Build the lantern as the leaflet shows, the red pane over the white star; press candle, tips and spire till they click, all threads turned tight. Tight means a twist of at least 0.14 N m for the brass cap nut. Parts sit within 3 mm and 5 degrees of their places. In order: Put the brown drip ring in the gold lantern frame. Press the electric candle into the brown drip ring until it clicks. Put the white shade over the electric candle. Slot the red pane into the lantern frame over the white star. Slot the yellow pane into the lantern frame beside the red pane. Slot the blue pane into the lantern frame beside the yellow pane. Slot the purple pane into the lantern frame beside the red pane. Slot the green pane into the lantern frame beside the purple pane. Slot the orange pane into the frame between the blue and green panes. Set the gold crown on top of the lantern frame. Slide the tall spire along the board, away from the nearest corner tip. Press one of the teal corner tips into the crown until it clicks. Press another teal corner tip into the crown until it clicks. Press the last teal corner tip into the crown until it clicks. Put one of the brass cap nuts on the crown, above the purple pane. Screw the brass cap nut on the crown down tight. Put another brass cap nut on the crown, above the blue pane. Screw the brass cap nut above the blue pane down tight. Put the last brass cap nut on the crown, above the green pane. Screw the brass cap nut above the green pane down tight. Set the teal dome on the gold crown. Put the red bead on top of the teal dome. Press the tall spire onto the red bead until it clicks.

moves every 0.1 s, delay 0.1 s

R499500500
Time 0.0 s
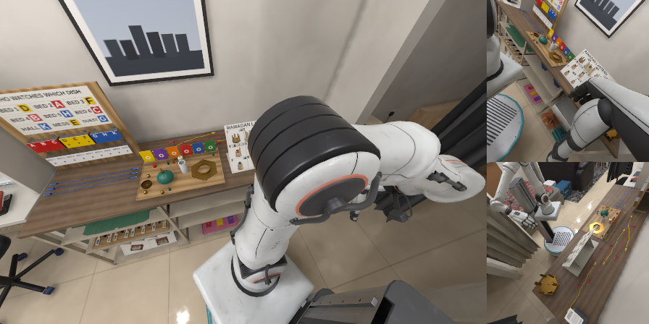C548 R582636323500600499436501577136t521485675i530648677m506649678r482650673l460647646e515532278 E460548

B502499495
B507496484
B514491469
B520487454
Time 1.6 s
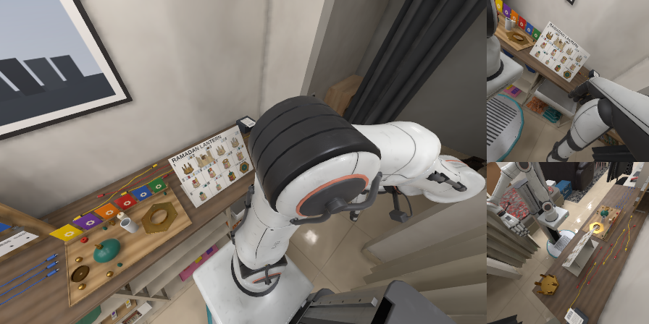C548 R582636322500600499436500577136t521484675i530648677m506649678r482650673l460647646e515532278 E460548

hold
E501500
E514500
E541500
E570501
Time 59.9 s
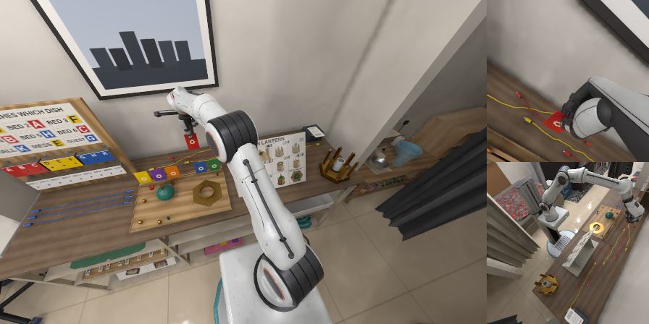C548 R425645437502600495475505597000t522556676i533574678m509575677r486558581l469559573e493561322 E485548

R534459537502499501500r500502499
R542460528502499501500
R551462515t502522492r499502499
R556466502
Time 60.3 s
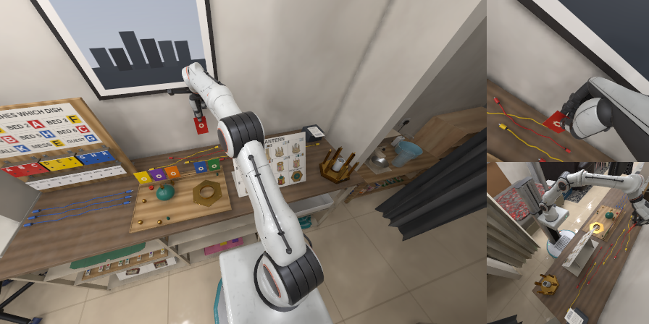C548 R441628451501600497473504596000t522556676i533574678m509575677r486560580l469559572e498566329 E485548

R559470490502500501500
R559476482
R559479477500499500500
R559480476500499499500
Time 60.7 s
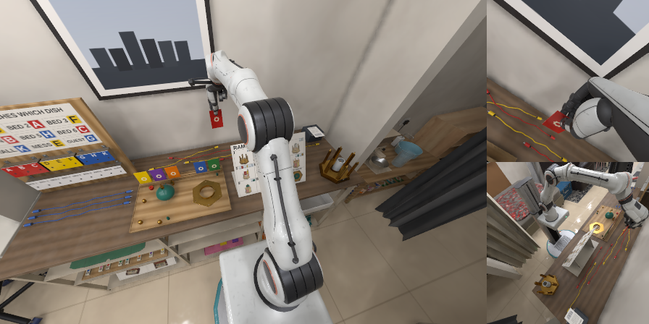C548 R466617447500600499472501596000t521556676i533574678m509575677r486561580l469559572e511552320 E485548

R558480475
R558480475
R559480475499499500500
R558482476
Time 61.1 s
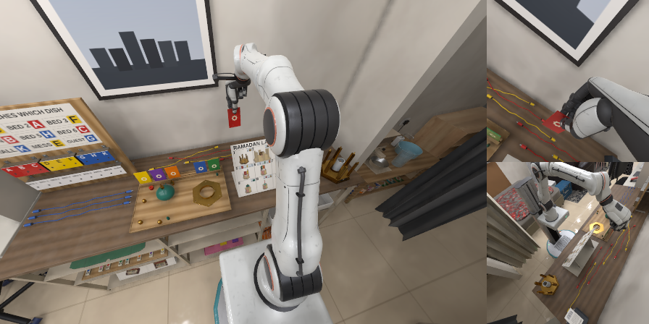C548 R491608436500600500471500596000t521556676i533574678m509575677r486561580l469559572e522541305 E485548

R560484476
R560486476499500499500
R560488477500499499500
R562491477
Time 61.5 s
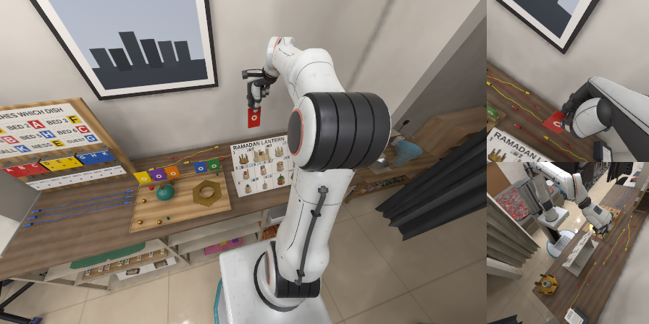C548 R517602426500600501470499596000t521556676i533574678m509575677r486561580l469559572e529536293 E485548

R562494479499500500500
R562497480499500500500
R562501481
R564504481500499499500
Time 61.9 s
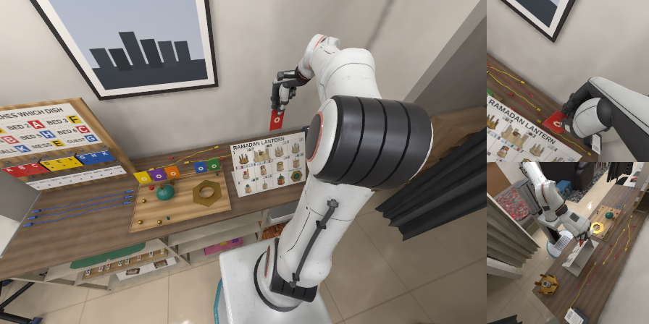C548 R544600417499600502470498595000t521556676i533574678m509575677r486561580l469559572e533534286 E485548

R565507482500499500500
R564510483
R563514485
R561516487
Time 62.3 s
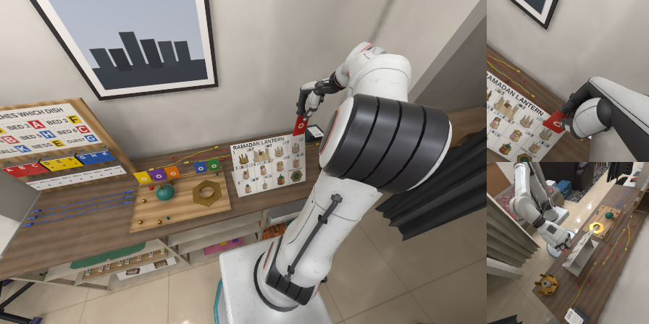C548 R572603409498600503469497595000t521556676i533574678m509575677r486561580l469559572e538534286 E485548

R563519487500499499500
R562522488
R560523488
R560524489500500500500
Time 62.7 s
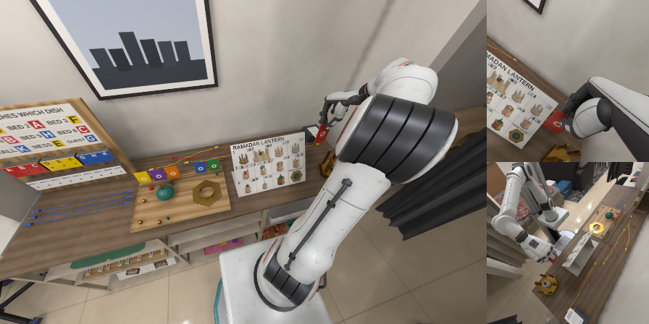C548 R599612404499600503468497595000t521556676i533574678m509575677r486561580l469559572e548538292 E485548

R559524489
R560525489501500499500
R560524489
R559523489
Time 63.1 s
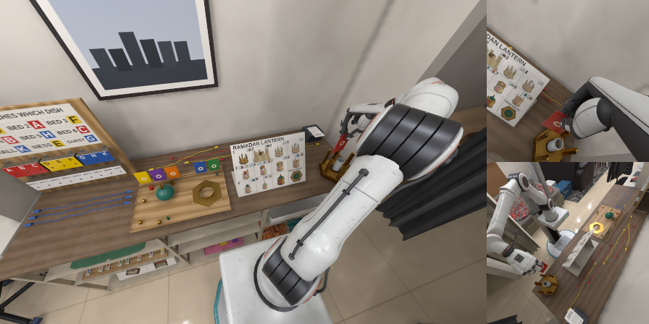C548 R625623399498600504467495594000t521556676i533574678m509575677r486561580l469559572e563545299 E485548

R556523489500499499500
R549523490
R531523494501500499500
R513521497
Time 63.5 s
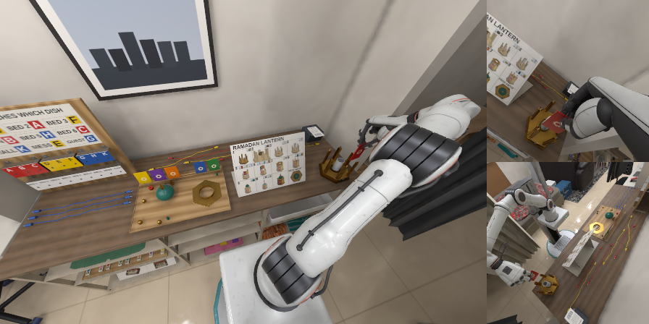C548 R648633394498600504466495594000t521556676i533574678m509575677r486561580l469559572e580558304 E485548

R503512499
hold
hold
hold
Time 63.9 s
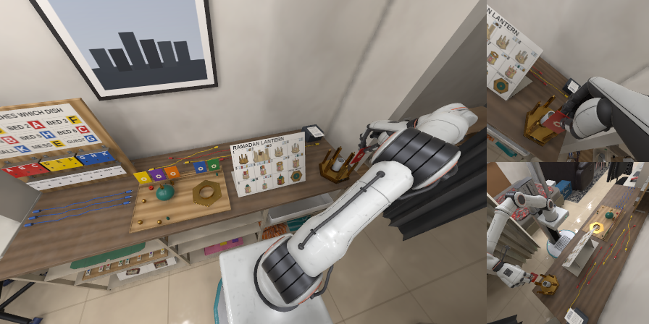C548 R650638394498600505466495594000t521556676i533574678m509575677r486561580l469559572e583561304 E485548

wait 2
R498499499
R497499499
R497499499
hold
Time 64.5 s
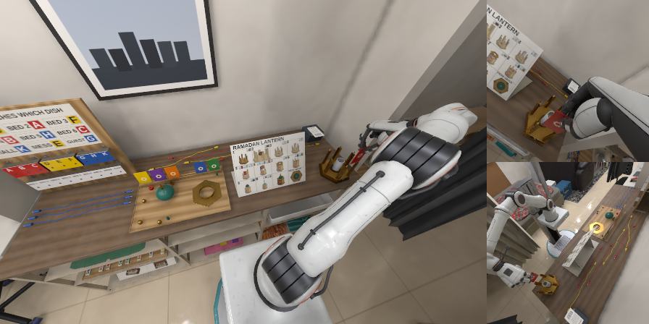C548 R650638394498600505466495594000t521556676i533574678m509575677r486561580l469559572e582560304 E485548

hold
R499500499
R499507499500502501500
R499514499500503502500
R499516499
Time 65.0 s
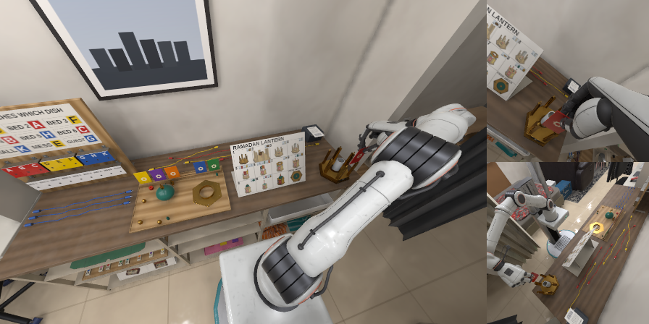C548 R649639394498600505467495594000t521556676i533574678m509575677r486561580l469559572e582560304 E485548

R499513499
R499506499
hold
hold
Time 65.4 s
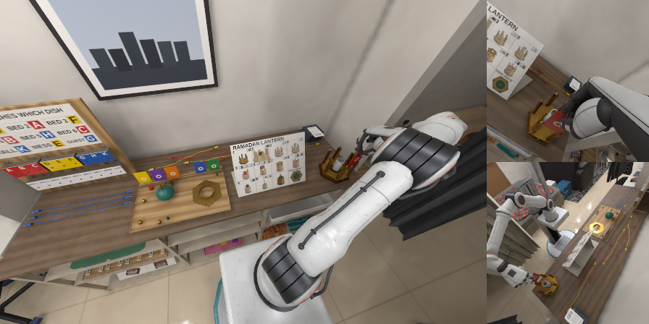C548 R649645394497600505469494595000t521556676i533574678m509575677r486561580l469559572e583561304 E485548

hold
hold
R499509499
R499520499
R499528499
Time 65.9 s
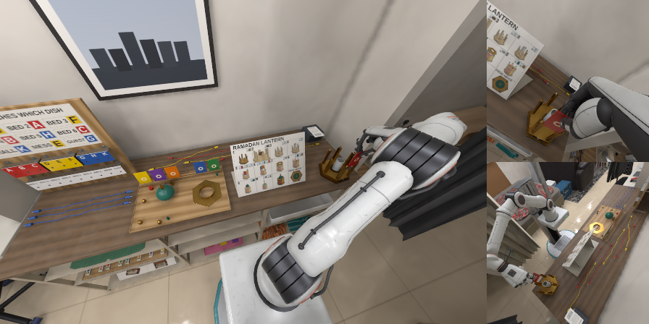C548 R649647394497600505469494595000t521556676i533574678m509575677r486561580l469559572e583561305 E485548

R499530500
R499531499
R499530499
R500526499
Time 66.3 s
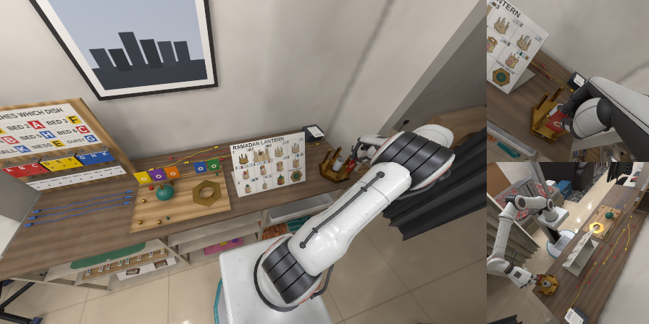C548 R649660394496600505469495595000t521556676i533574678m509575677r486561580l469559572e586565306 E485548

R500520499
R499515499
R499510499t502516494i498490496m499493497
R499505499t501505498i499497499m500497499
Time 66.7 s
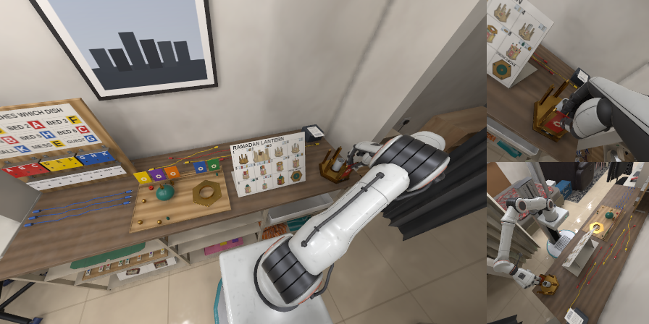C548 R649670394496600505469494595000t521556676i533575678m509575677r486561580l469559572e588568308 E485548

Rt500499500i500501500m500501500
Rt500499500i500501500m500501500
Rt500499500i500502500m500502500
Rt500498500i500502500m500502500
Rt500494500i500507500m500507500r500499502l500499502
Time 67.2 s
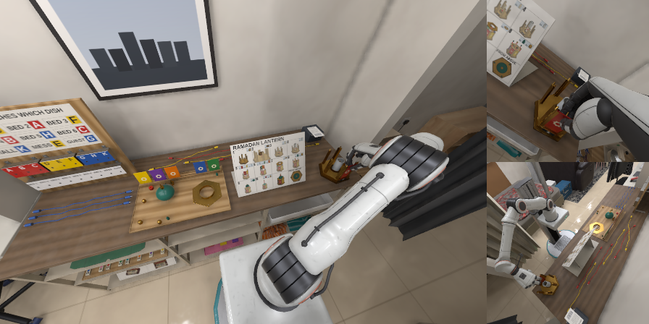C548 R649671394497600505469494595002t521554676i533577678m509577678r486561580l469559572e588568308 E485548

Rt500494501i500508500m500507500r500500505
Rt500496501i500506500r500497508l501497507
Rr500499504l501499504
Rr500496506l502497505
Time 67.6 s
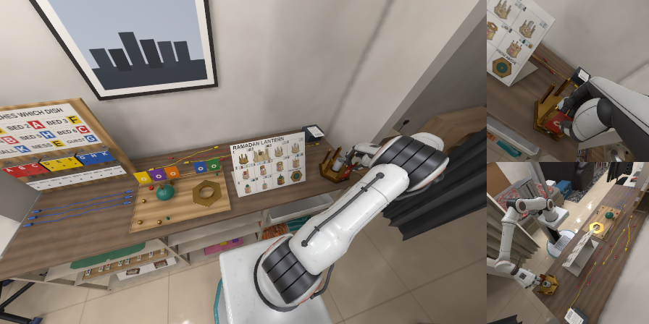C548 R649671394497600505469494595015t521548677i533585678m509585678r486560585l469557576e588568308 E485548

Rr500497505l501498504
R499497500
R499490500r500500503l500500502
R500482499r500501502l501501502
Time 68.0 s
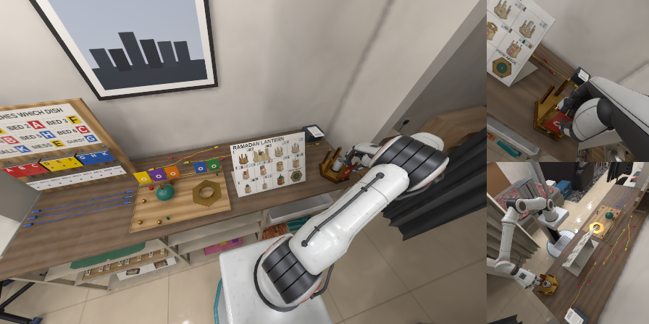C548 R649671394497600505469494595016t521548677i533585678m509585678r486556592l470554582e588568308 E485548

R500474499
R499469499l500501502
R499473499
R499481500
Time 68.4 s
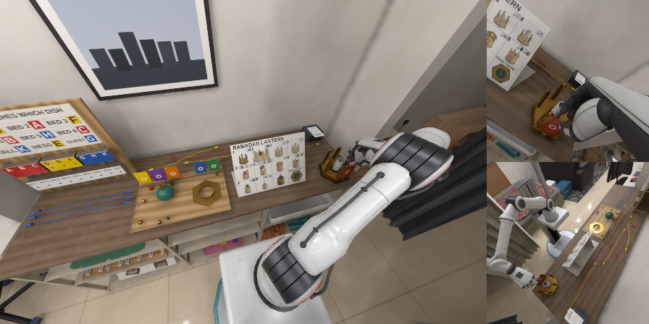C548 R649661394497600505469494595016t521548677i533585678m509585678r486557594l470555584e586565306 E485548

R499491500
hold
hold
hold
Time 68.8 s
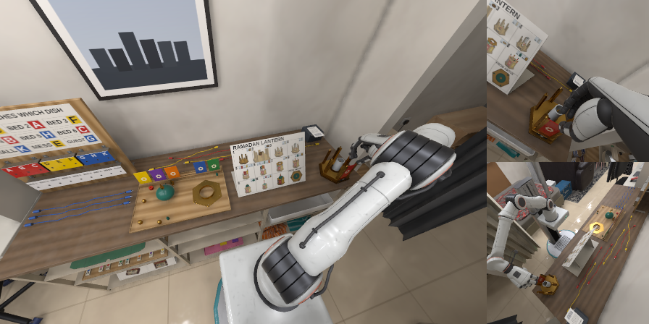C548 R649656394497600505469494595016t521548677i533585678m509585678r486557594l469556585e585564306 E485548

R486494501t500497500i500503500m500503500
R471488503
R455480505
R446477505499501499500
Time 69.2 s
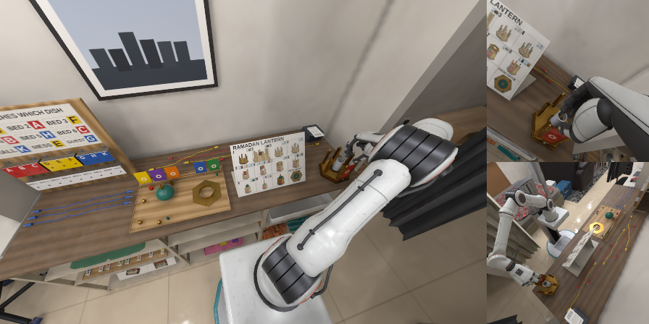C548 R641653395497600505469494595021t521545677i533588678m509588678r486557594l469556585e581559305 E485548

R441475506
R439475507
R439475506499500501500
R439475506
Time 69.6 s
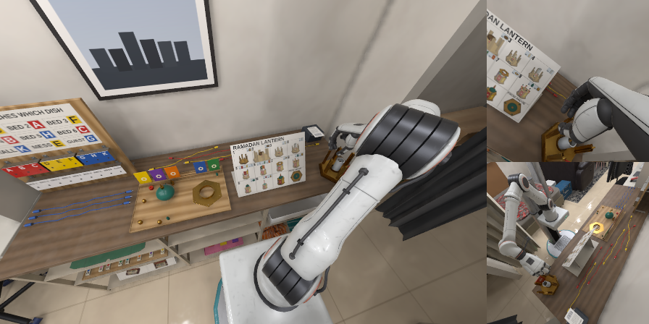C548 R616643398498600504470495595022t521545677i533588678m509588678r486557594l469556585e564546300 E485548

R438474507499500501500
R439475507499500500500
R438477507499500500500
R437479507
